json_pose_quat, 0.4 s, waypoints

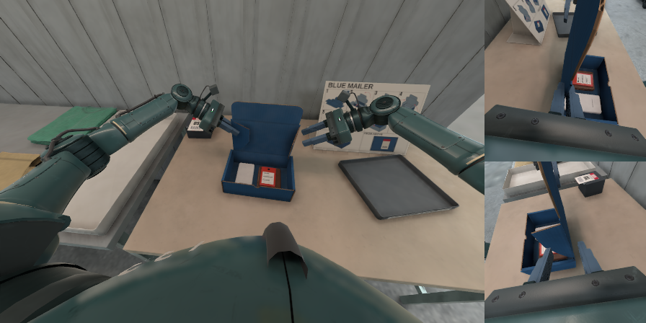R 576 -115 192, 3 81 -58, 100 1 8, 46. L 574 130 185, 7 -83 -56, -99 0 -12, 5. Base. Head 11 47. Camera 107 15 538, 67 13 -73, 19 -98 0
{"right": {"position": [0.576, -0.115, 0.192], "rotation": [0.302, -0.612, -0.645, -0.344], "gripper": 0.046}, "left": {"position": [0.574, 0.130, 0.185], "rotation": [0.294, 0.606, -0.642, 0.367], "gripper": 0.005}, "base": [0.000, 0.000, 0.000], "head": [0.193, 0.822]}

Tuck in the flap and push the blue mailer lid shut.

{"right": {"position": [0.572, -0.098, 0.272], "rotation": [0.215, -0.638, -0.680, -0.291]}, "left": {"position": [0.550, 0.130, 0.179], "rotation": [0.221, 0.561, -0.670, 0.433], "gripper": 0.003}, "head": [0.191, 0.822]}
